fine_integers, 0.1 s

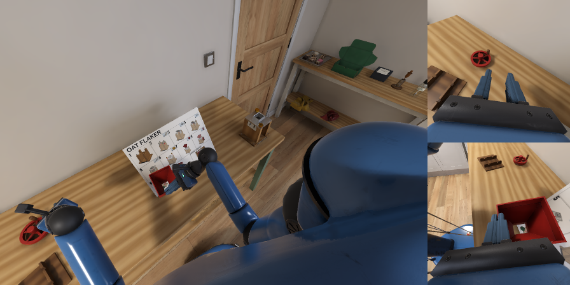R 425 -6 178, 4 81 -59, 98 8 18, 2. L 533 386 215, 61 55 -57, 67 -74 0, 33. Base. Camera 97 -38 832, 55 -30 -78, -48 -88 0
42461,-620,17792,-15344,-18372,-9761,221,53321,38616,21483,-23591,-8993,-12246,3294,0,0,0

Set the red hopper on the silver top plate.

44333,-5218,19193,-17562,-16447,-11857,21,53326,38673,21456,-23589,-9000,-12239,3294,-2,18,-1
